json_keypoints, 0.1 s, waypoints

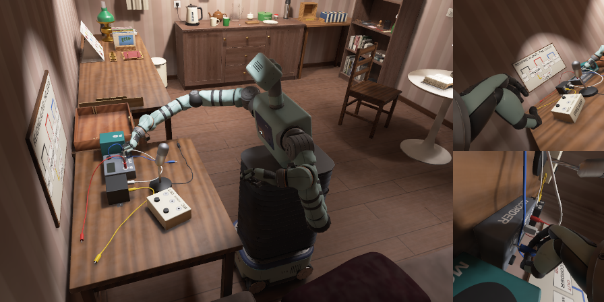R 790 -234 77, 89 0 -46, 4 100 7, 0, tips 13 32 89, 15 49 91, 6 38 53. L 379 382 264, 47 -46 -76, -79 17 -59, 15, tips 14 -20 91, 14 -59 92, 5 -37 62. Base. Camera 772 1215 998, -29 -78 -55, -94 33 4
{"right": {"points": [683.0, -234.0, 132.6, 789.2, -244.1, 76.6, 789.9, -224.2, 77.9], "thumb": [12.8, 32.0, 89.1], "index": [15.3, 49.5, 90.6], "middle": [5.6, 37.7, 52.8]}, "left": {"points": [322.4, 436.8, 354.4, 364.7, 384.7, 253.3, 392.4, 378.6, 274.2], "thumb": [14.1, -19.9, 90.6], "index": [14.0, -58.7, 91.6], "middle": [4.6, -36.8, 62.0]}, "base": [0.0, 0.0, 0.000]}

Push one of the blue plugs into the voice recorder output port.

{"right": {"points": [682.2, -234.7, 118.4, 788.3, -245.3, 62.5, 789.0, -225.3, 63.6], "thumb": [18.8, 50.0, 78.1], "index": [18.8, 33.0, 79.7], "middle": [5.6, 37.7, 52.7]}, "left": {"points": [322.8, 436.0, 354.3, 365.4, 384.8, 252.9, 393.3, 378.8, 273.8], "thumb": [13.5, -19.1, 90.8], "index": [13.9, -58.6, 91.6]}, "base": [-0.1, 0.4, 0.000]}
